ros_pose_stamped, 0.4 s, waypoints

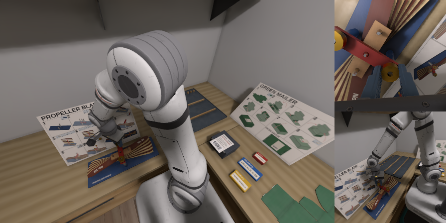R 383 241 105, 1 1 -100, 76 65 1, 26. Base. Camera -2 117 660, 64 -28 -71, -40 -92 0
pose: {position: {x: 0.3829, y: 0.2413, z: 0.1046}, orientation: {x: 0.415, y: 0.910, z: 0.006, w: 0.002}}
gripper: {position: 0.0260}
base: {forward: 0.0000, left: 0.0000, turn_left: 0.000}

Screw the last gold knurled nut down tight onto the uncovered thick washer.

pose: {position: {x: 0.3834, y: 0.2412, z: 0.1050}, orientation: {x: 0.790, y: 0.614, z: 0.008, w: -0.002}}
gripper: {position: 0.0000}
base: {forward: 0.0006, left: 0.0000, turn_left: 0.000}
